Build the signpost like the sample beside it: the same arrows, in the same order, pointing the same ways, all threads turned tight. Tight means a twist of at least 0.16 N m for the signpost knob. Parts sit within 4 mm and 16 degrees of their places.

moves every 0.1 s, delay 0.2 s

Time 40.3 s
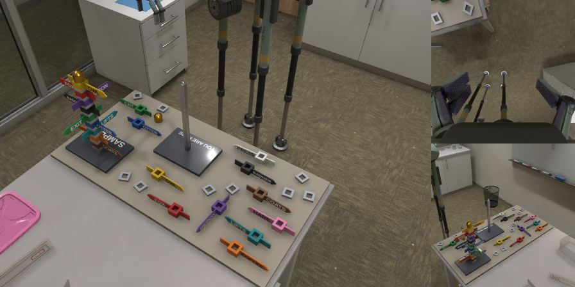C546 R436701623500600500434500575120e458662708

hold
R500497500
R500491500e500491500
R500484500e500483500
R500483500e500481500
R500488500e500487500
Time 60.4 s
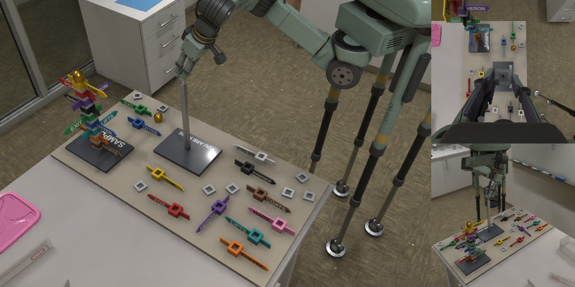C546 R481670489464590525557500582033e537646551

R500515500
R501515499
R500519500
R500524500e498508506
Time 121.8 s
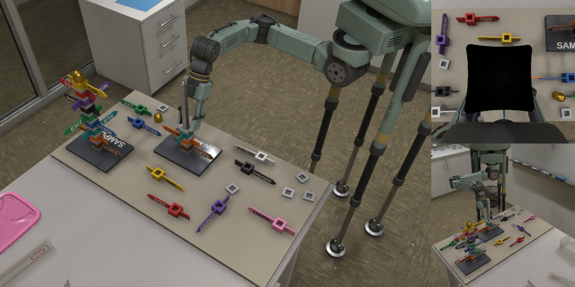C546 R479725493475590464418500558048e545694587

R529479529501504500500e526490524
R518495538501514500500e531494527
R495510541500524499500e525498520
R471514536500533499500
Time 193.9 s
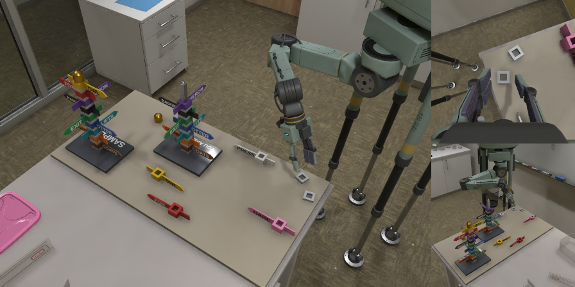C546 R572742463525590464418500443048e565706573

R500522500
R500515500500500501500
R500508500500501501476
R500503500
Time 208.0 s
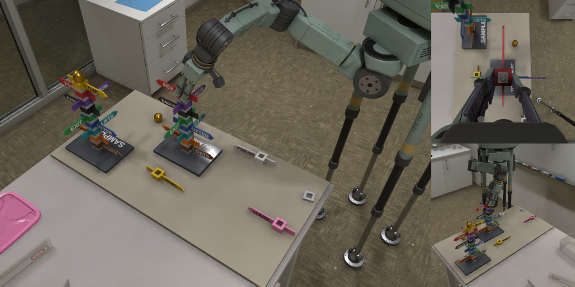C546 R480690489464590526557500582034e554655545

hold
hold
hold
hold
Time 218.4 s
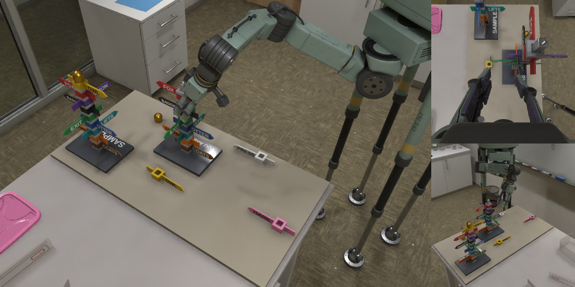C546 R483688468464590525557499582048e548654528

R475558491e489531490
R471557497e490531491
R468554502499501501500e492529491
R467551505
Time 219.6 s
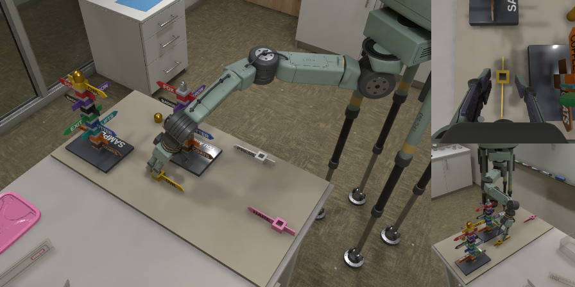C546 R457742462464590526558500581048e539684514

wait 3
R499511500500501500500e500502498
R499521500500502500500
R500526499
R500522499
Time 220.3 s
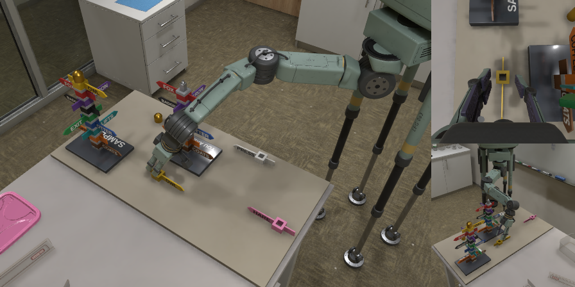C546 R457743462464590526559500581048e539684514

R500514500
R500508500500500500476
R500503500
R500502500
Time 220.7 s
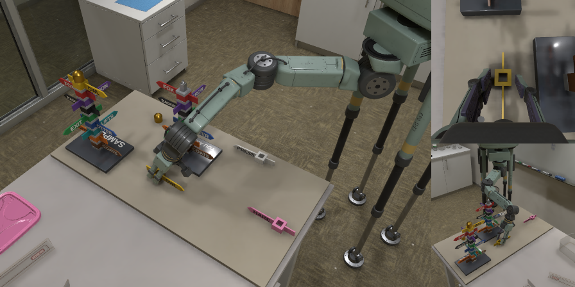C546 R457751462465590527560500580048e538689513

R500501500
hold
hold
hold
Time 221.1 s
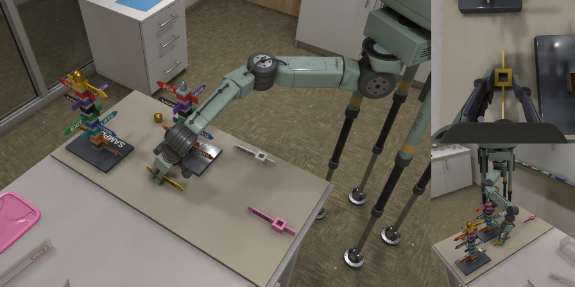C546 R457753462465590527560500580034e538689513

hold
R502488498
R505474495
R510457491e502475500
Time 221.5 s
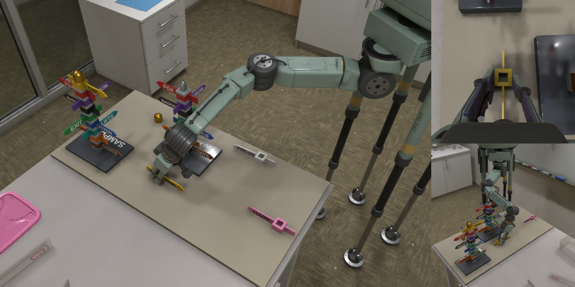C546 R457753462465590527560500580033e538689513

R516447487e503469498
R520440483e504467495
R522438482500499499500e505469493
R523438484e507469494
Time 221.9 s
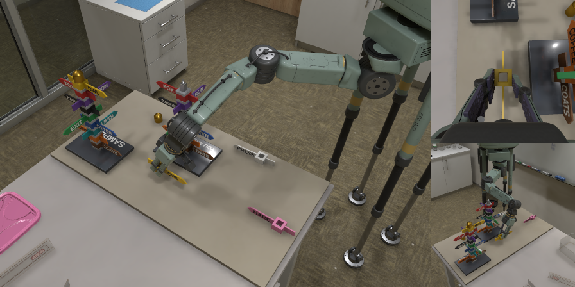C546 R461738459464590526560500580033e539681513

R523436486500499499500e508468493
R523435489e509467493
R523436493500499499500e510468494
R522435500e512468499
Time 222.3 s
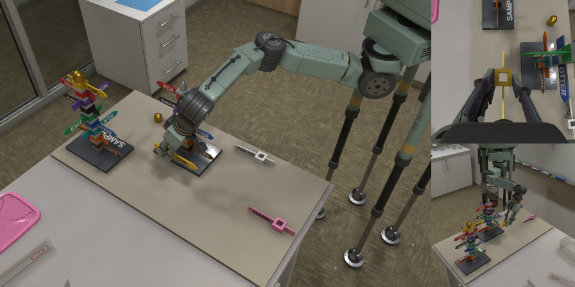C546 R470712452464590525559500581033e542668511

R519437510e513469505
R514442526500500500500e513471517
R510449541e514475529
R504463556501500500500e513482541
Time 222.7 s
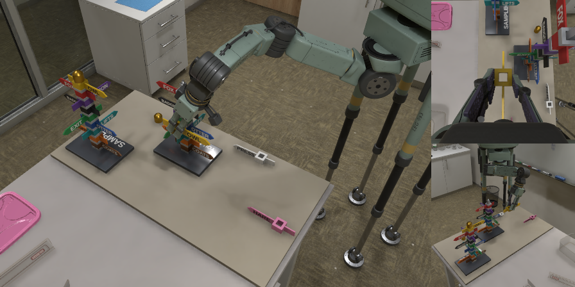C546 R479686451465590525558500582033e546655510

R499477562e512490545
R495491559e510497544
R495500551e509501539
R497506537
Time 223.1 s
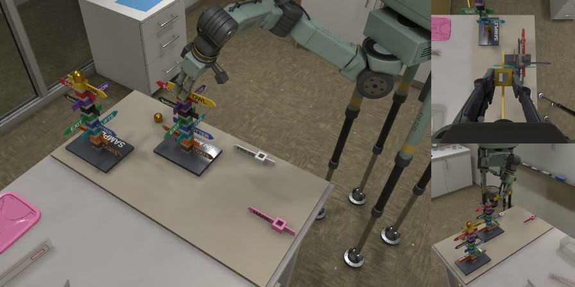C546 R481669472464590525557500582033e552647526

R498508525
R499505512
hold
R500500500
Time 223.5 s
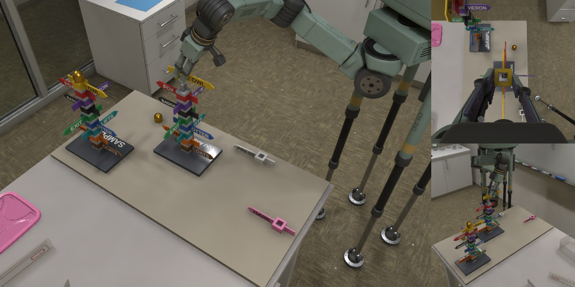C546 R480670487464590525557500582033e555648539

hold
hold
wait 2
R500507500
R499513501
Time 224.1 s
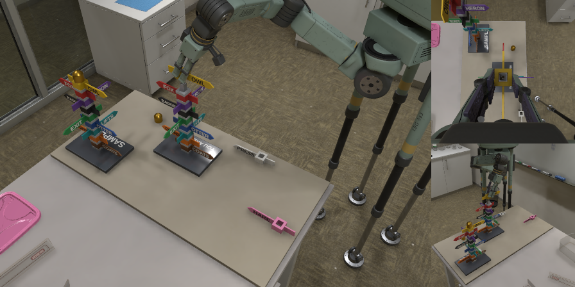C546 R480671489464590525557500582033e555648540

R499517501500499501500
R499516501
R500515500
R500515500e499504504
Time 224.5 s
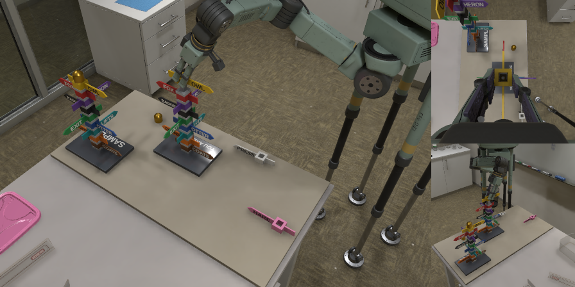C546 R480676490463590525557500582033e554650541

R499514500
R500508500500500500515
R500504500
R500502500
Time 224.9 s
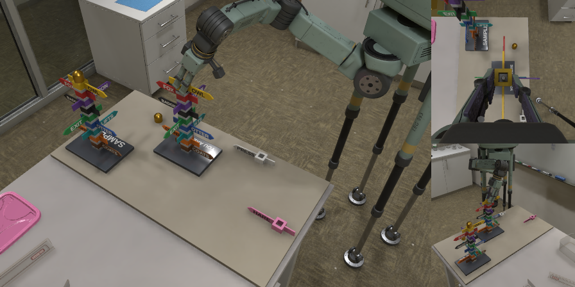C546 R480681489464590525557500582033e554653543

R500501500
hold
hold
hold
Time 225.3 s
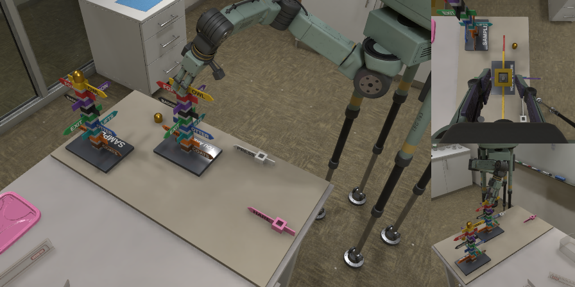C546 R480683490464590525557500582048e554653544

hold
R504489498
R510478494
R524471487500498500500
R536474482500495500500e510484501
R545485479499482498500e512492514
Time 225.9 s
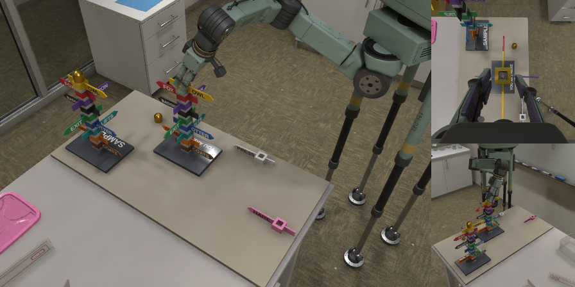C546 R481679489463590525557500582048e554651543

R547497480499468496500e510505526
R544507482499458494500e505518531
R538510484499454494500e501524527
R536512483500452493500e497529521
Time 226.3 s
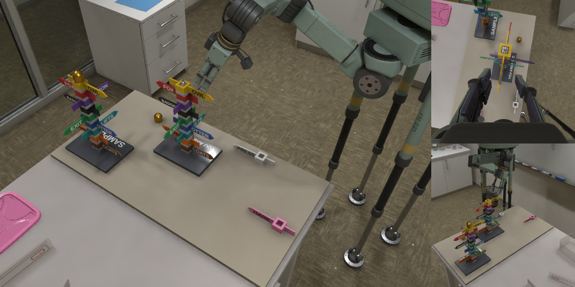C546 R498672480460591515535500594048e558649548

R535512483501452493500e494529514
R536511484502452493500e499518511
R537511485503452494500e500513508
R538510486503453495500e499510505
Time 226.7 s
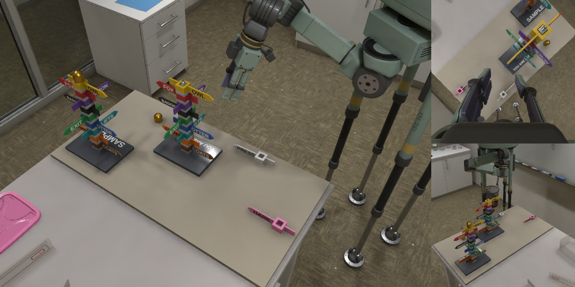C546 R513676474466594491472499596048e558659556

R538510487504454495500e498506502
R540511488504459496500e496506498
R541510489504467497500e494508495
R536509491502480498500
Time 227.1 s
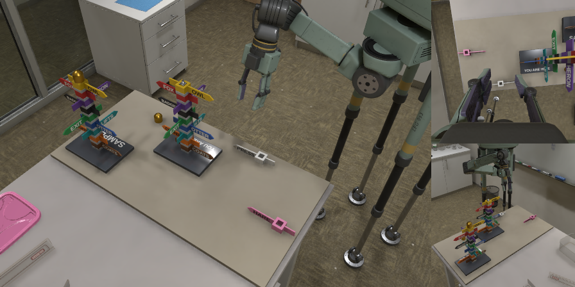C546 R528680468484596479419499558048e558663559

R528507493501490499500
R515503496
R506501498
hold
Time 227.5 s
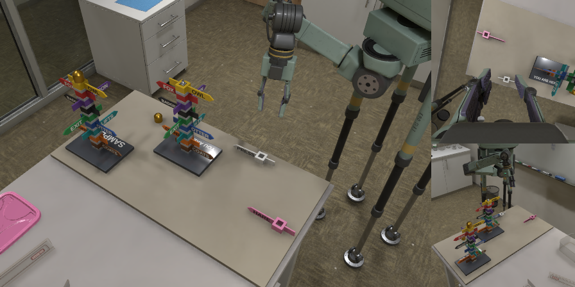C546 R542684464493597478404499529048e556665557

hold
B500499500
B502497500
B505492500
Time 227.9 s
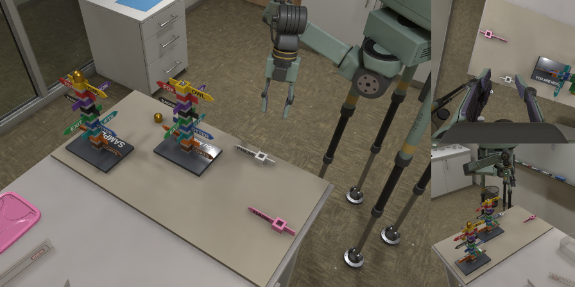C546 R544684463493597478404500529048e556665557

B509486500
B512480500
B515474500
B518469499
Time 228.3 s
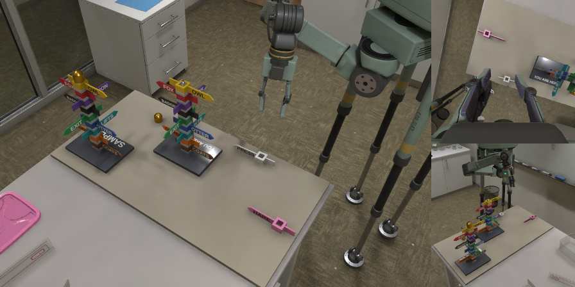C546 R541684465493597478404500529048e553665559

B521465499
B523461499
B524459500
B525457500
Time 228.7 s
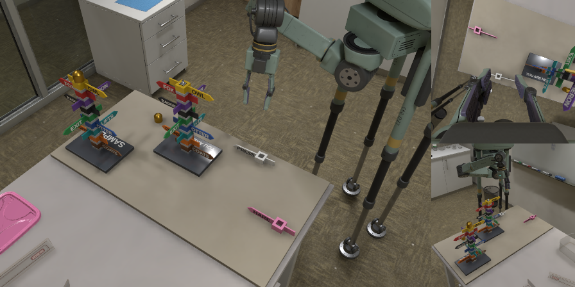C546 R529684473493597478404500529048e542665567

B526456500
B526456500
R501500500 B526456500
B525457499
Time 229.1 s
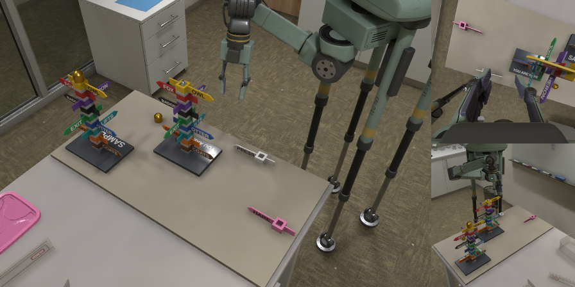C546 R513684485493597478404500529048e525665578

B524459499
B522463499
B520466500
B517471500
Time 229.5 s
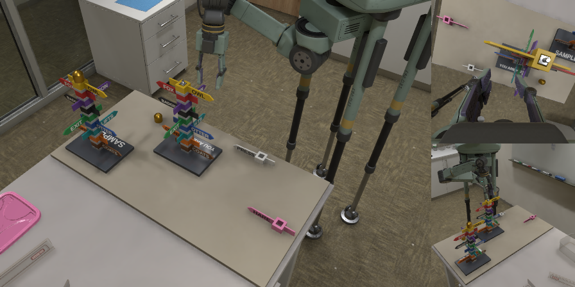C546 R498684496493597478404500529048e508665590

B514476500
B511482500
B507488500
B504493500
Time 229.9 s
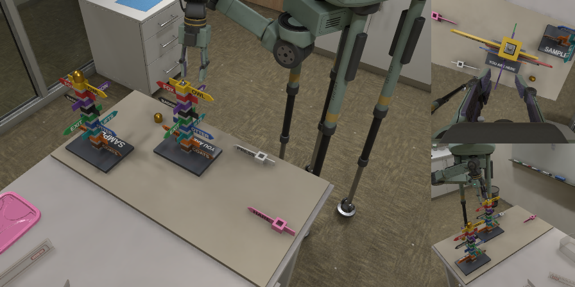C546 R485684504493597478404500529048e496665599

hold
hold
hold
hold
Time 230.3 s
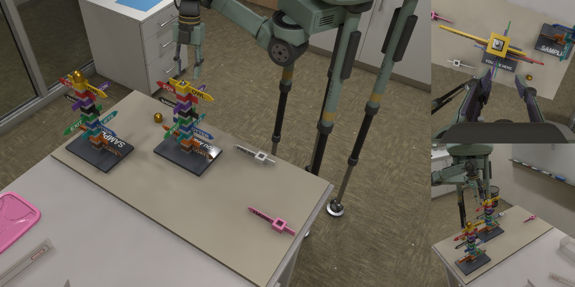C546 R481684507493597478404500529048e493665601

hold
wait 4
R500498500
hold
R500498500
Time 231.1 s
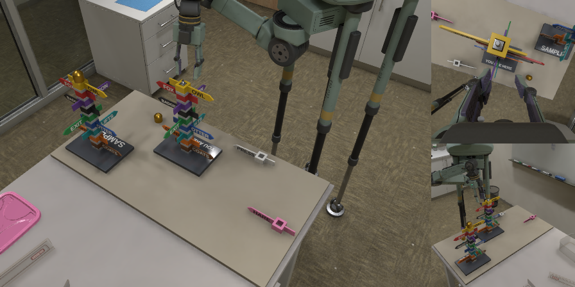C546 R481684507493597478404500529048e493665601

hold
hold
R494509505500499500500e505500508
R487520510501496500500e509501514
R478532516503488499500e504515514
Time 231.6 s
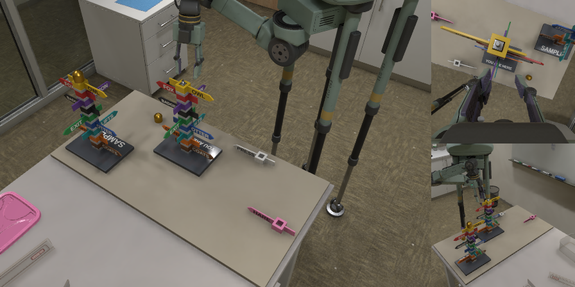C546 R481683507493597478404500529048e493665601

R473538519504479499500e502519512
R470543522506472499500e500520509
R470544524507467501500e502511507
R470544523508465502500e500508503
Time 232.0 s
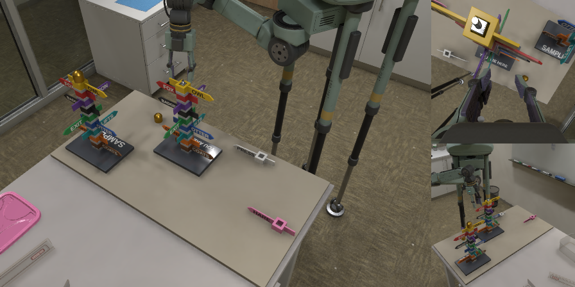C546 R473694513498598481401500514048e495669606

R469545523508464503500e497513500
R469545523507465503500e496521501
R470543522506467504500e497523502
R473541520505475504500e498521502
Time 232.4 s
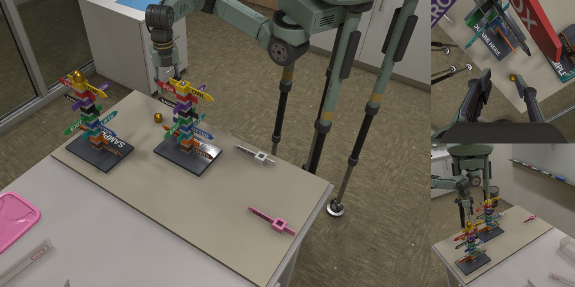C546 R462711521503599490404500473048e495674608

R478536516504484503500e500519504
R486528510502492502500e501515504
R492520506e502509504
R497511502
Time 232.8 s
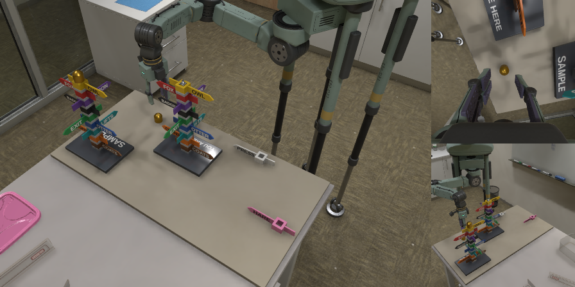C546 R450730531501600500424501435048e494684608

hold
hold
R500500500
hold
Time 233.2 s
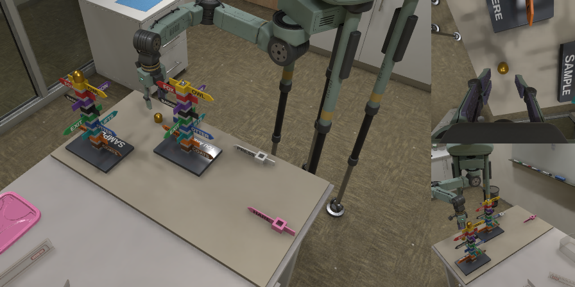C546 R448735532501600500426501433048e494686609

hold
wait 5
R500518500
R500536499
R500543499
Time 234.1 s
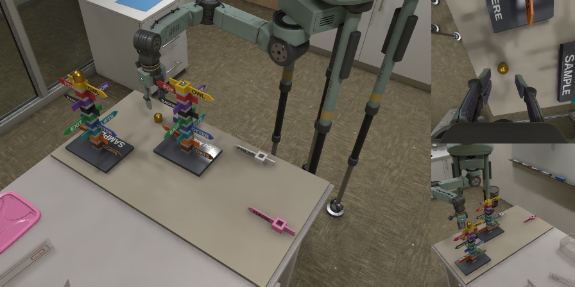C546 R448735533500600500425500433048e494686609

R500538500e502518502
R500525500e501510501
R500513500499500501474
R500505500
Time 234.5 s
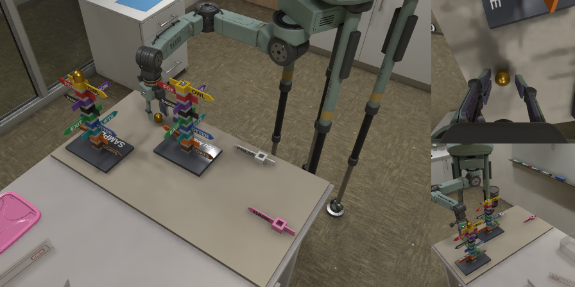C546 R448752532501600500425501433048e494694609

R501502500
hold
hold
hold
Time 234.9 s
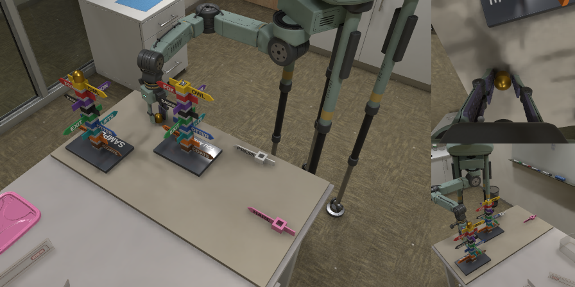C546 R448754532500600499425499433037e495696610

hold
hold
hold
hold
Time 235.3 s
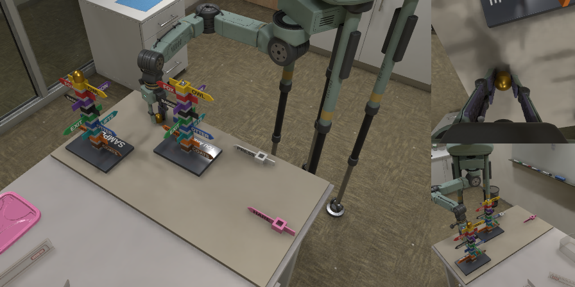C546 R448754532500600499425499433031e495696610

hold
R502489500
R505477499
R511461497500497500500
R518451495500493500500e500474499
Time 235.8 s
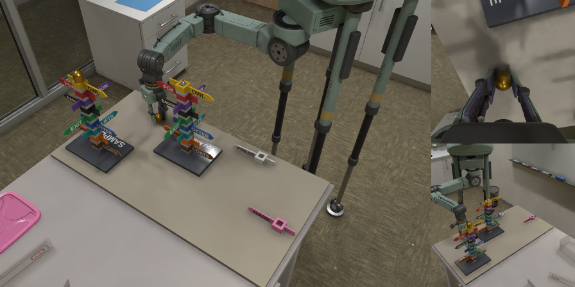C546 R448753532500600499425499433031e495695610

R524447492500485500500e500471499
R528446491501476499500e501471499
R531448490501468499500e504462499
R532450489500464499500e508453498
